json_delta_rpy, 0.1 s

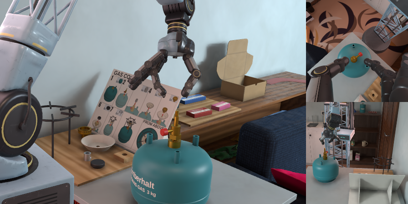R 622 108 1105, -32 -40 -86, -77 64 -1, 43, tips 0 -35 175, 30 124 157, 0 31 177, -30 123 158. Camera -216 -838 1454, 60 74 -30, 79 -61 7

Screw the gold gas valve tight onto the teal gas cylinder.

{"arm": {"position": {"x": 0.9, "y": -4.4, "z": -12.7}, "rotation": {"roll": 3.9, "pitch": -4.1, "yaw": -4.5}, "grip": 0.19}}
